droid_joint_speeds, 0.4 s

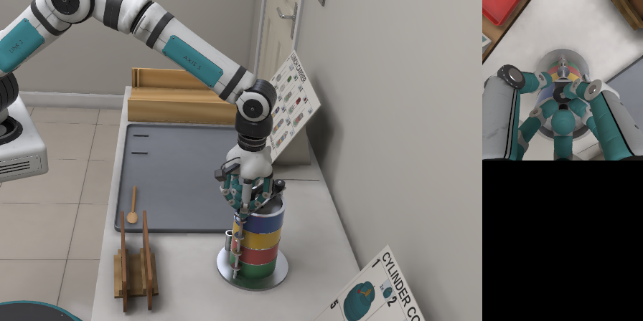R joints 43 37 81 0 62 -102, 511 -424 236, 0 0 -100, 52 85 0, 32, tips 0 -34 147, 15 -5 146, 9 15 147, 13 -17 93, -17 0 147. Torso joints 697. Base. Camera -69 -1286 997, 46 71 -53, 87 -49 9

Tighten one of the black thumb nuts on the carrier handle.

[0.00, 0.01, 0.02, 0.01, -0.03, -1.47, 0.80, 0.000, 0.000, 0.000, 0.000, 0.000, 0.000, 0.000, 0.000, 0.000, 0.000, 0.000, 0.000, 0.002, -0.002, 0.000, 0.000, 0.000, 0.000, 0.000]
